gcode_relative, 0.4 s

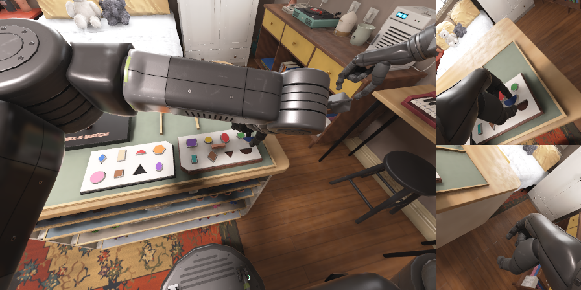R 474 -497 145, -1 0 -100, 90 43 -1, 24, tips 15 20 124, 15 74 126, 6 43 74, -10 40 66, -22 39 60. L 398 -175 88, 0 0 -100, -100 -2 0, 5, tips 15 -33 124, 15 -62 125, 6 -45 63, -10 -42 56, -22 -42 51. Base. Camera 151 -21 418, 58 -16 -80, -22 -98 3

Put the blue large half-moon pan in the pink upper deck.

T1 G91 G1 X-0.1 Y-0.3 Z-0.1 A0.0 B0.0 C0.0 S24.3
T2 G91 G1 X-1.1 Y0.1 Z-30.4 A0.0 B0.1 C-0.5 S0.0
